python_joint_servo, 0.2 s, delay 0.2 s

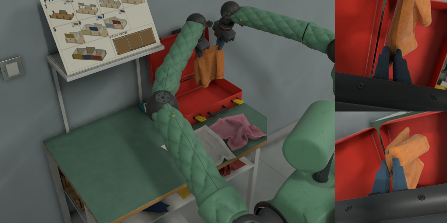R joints 120 43 -110 74 -78 81 118, 969 -388 1072, 30 1 -95, -95 -1 -30, 7. L joints 105 -3 -86 51 96 -77 -37, 970 -267 1072, 29 -31 -91, -95 -1 -30, 8. Torso joints 462. Camera -408 791 1978, 69 -43 -58, -55 -83 -3
right.servo_j([2.086, 0.753, -1.913, 1.285, -1.366, 1.411, 2.054])
right.gripper.move(0.007)
left.servo_j([1.841, -0.047, -1.496, 0.887, 1.672, -1.347, -0.650])
left.gripper.move(0.008)
torso.move(0.462)

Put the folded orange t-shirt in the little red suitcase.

right.servo_j([2.033, 0.713, -1.906, 1.203, -1.415, 1.319, 2.027])
right.gripper.move(0.004)
left.servo_j([1.811, -0.101, -1.501, 0.757, 1.614, -1.283, -0.743])
